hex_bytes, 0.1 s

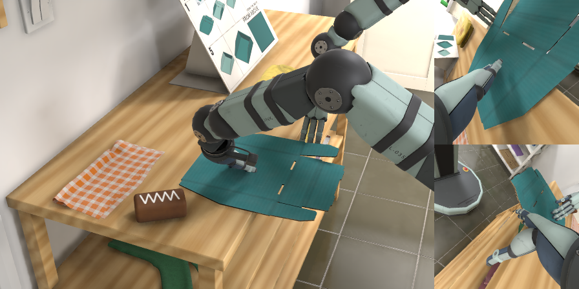R 241 699 1166, 11 96 24, -36 27 -89, 81, tips 12 -4 105, 23 120 81, 5 127 88, -15 120 84. L 12 697 923, -9 98 -18, -36 -20 -91, 27, tips 47 -88 62, 23 -121 80, 6 -133 80, -15 -123 81. Base. Camera 1502, -1 53 85, 100 2 0

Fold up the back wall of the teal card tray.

7A38037A78008008000008008008008008008007F38097F7800800800800800800800800800DA48008008008008008007F681080A800800800800800800
